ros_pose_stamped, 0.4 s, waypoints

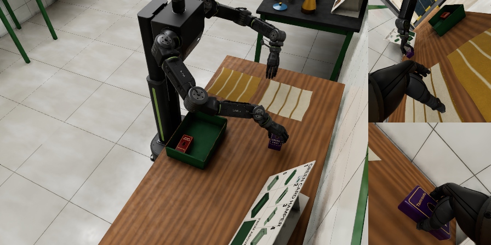R 683 -214 871, 16 1 -99, 98 10 16, 54, tips 12 3 105, 18 69 105, 3 70 105, -11 70 102, -23 71 91. L 508 184 928, 0 0 -100, -18 98 0, 77, tips 13 6 105, 18 -84 106, 4 -84 106, -11 -85 102, -23 -84 88. Base. Camera 770 -1213 2075, -35 56 -75, 89 46 -7
right_pose: {position: {x: 0.6833, y: -0.2139, z: 0.8709}, orientation: {x: 0.666, y: 0.741, z: 0.058, w: 0.053}}
right_gripper: {position: 0.0544}
right_thumb: {thumb_x: 0.0121, thumb_y: 0.0026, thumb_z: 0.1046}
right_index: {index_x: 0.0180, index_y: 0.0695, index_z: 0.1053}
right_middle: {middle_x: 0.0033, middle_y: 0.0697, middle_z: 0.1053}
right_ring: {ring_x: -0.0106, ring_y: 0.0702, ring_z: 0.1021}
right_little: {little_x: -0.0227, little_y: 0.0710, little_z: 0.0915}
left_pose: {position: {x: 0.5078, y: 0.1840, z: 0.9285}, orientation: {x: -0.092, y: 0.996, z: 0.000, w: 0.001}}
left_gripper: {position: 0.0772}
left_thumb: {thumb_x: 0.0128, thumb_y: 0.0058, thumb_z: 0.1047}
left_index: {index_x: 0.0180, index_y: -0.0837, index_z: 0.1057}
left_middle: {middle_x: 0.0037, middle_y: -0.0843, middle_z: 0.1057}
left_ring: {ring_x: -0.0109, ring_y: -0.0846, ring_z: 0.1020}
left_little: {little_x: -0.0233, little_y: -0.0837, little_z: 0.0881}
base: {forward: 0.0000, left: 0.0000, turn_left: 0.000}

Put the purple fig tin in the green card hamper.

right_pose: {position: {x: 0.5584, y: -0.2883, z: 0.9083}, orientation: {x: 0.688, y: 0.722, z: 0.051, w: 0.052}}
right_gripper: {position: 0.0398}
right_thumb: {thumb_x: 0.0130, thumb_y: 0.0426, thumb_z: 0.0966}
right_index: {index_x: 0.0176, index_y: 0.0479, index_z: 0.1013}
right_middle: {middle_x: 0.0031, middle_y: 0.0584, middle_z: 0.1032}
right_ring: {ring_x: -0.0102, ring_y: 0.0657, ring_z: 0.1017}
right_little: {little_x: -0.0225, little_y: 0.0678, little_z: 0.0917}
left_pose: {position: {x: 0.5075, y: 0.1839, z: 0.9287}, orientation: {x: -0.092, y: 0.996, z: 0.000, w: 0.001}}
left_gripper: {position: 0.0777}
left_thumb: {thumb_x: 0.0129, thumb_y: 0.0059, thumb_z: 0.1049}
left_index: {index_x: 0.0181, index_y: -0.0837, index_z: 0.1057}
left_middle: {middle_x: 0.0037, middle_y: -0.0845, middle_z: 0.1057}
left_ring: {ring_x: -0.0109, ring_y: -0.0848, ring_z: 0.1020}
left_little: {little_x: -0.0232, little_y: -0.0839, little_z: 0.0883}
base: {forward: 0.0001, left: -0.0001, turn_left: 0.000}
